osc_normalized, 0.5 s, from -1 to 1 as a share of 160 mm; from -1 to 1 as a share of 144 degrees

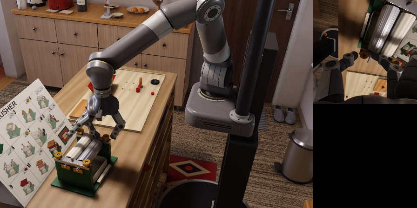R 431 366 150, 0 0 -100, 98 20 0, 38, tips 0 -32 176, 30 125 157, 0 29 178, -30 122 159. Base. Camera 37 1229 877, 19 -82 -53, -97 -25 4

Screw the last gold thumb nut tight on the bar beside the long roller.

[-0.004, 0.011, -0.017, 0.000, -0.001, 0.386, 0.50, 0.000, 0.000, 0.000, 0.000, 0.000, 0.000, 0.000, 0.000, 0.000, 0.000, 0.000, 0.000, 0.000, 0.000, 0.000]
